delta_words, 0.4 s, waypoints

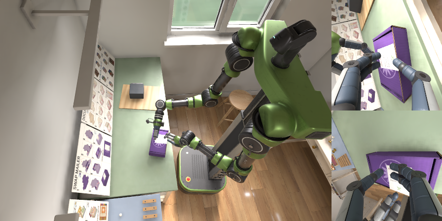R 7 1286 564, -10 85 -52, 11 53 84, 13, tips 0 -16 145, 12 15 147, -12 15 147. L 98 1296 558, -67 60 43, 51 80 -32, 26, tips 0 22 145, 12 -21 147, -12 -21 146. Base. Camera 1387, 5 85 52, 100 -6 0

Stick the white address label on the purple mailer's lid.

R right 0 tipaway 0 open 1t500500500i500501500m500500500 L right 1 down 2 near 7 tipaway 0 close 1t500500500i500500499m500500500 B500500500
